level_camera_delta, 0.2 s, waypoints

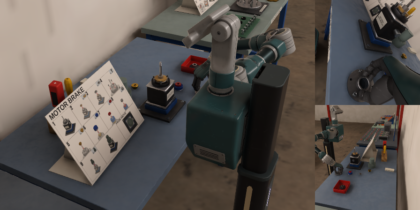R 199 1023 1594, -1 100 1, -90 0 -44, 28, tips 15 24 124, 24 69 125, 6 66 125, -10 40 60, -21 40 55. Base. Camera 1803, -1 57 82, 100 2 0

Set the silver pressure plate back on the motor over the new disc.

R500486500500500500485t501515496i499490498m500494498r500501497l500501498 B500500500
